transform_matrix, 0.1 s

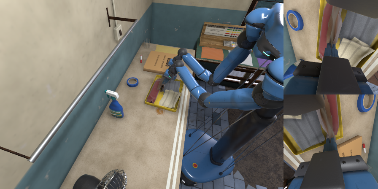R 507 -337 976, 39 5 -92, 92 -11 38, 3. L 518 -214 967, 37 -8 -92, -92 6 -38, 4. Base. Camera 459 716 1845, 18 -64 -75, -97 -26 -1
right matrix: 0.083 0.918 0.387 0.507 0.993 -0.111 0.049 -0.337 0.088 0.381 -0.921 0.976; gripper: 0.003
left matrix: -0.085 -0.923 0.375 0.518 -0.995 0.059 -0.081 -0.214 0.052 -0.380 -0.924 0.967; gripper: 0.004
base: 0.000 0.000 0.000

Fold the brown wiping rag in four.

right matrix: 0.080 0.923 0.375 0.489 0.993 -0.107 0.052 -0.336 0.088 0.368 -0.925 0.970; gripper: 0.000
left matrix: -0.083 -0.925 0.370 0.500 -0.995 0.058 -0.080 -0.212 0.052 -0.375 -0.926 0.962; gripper: 0.001
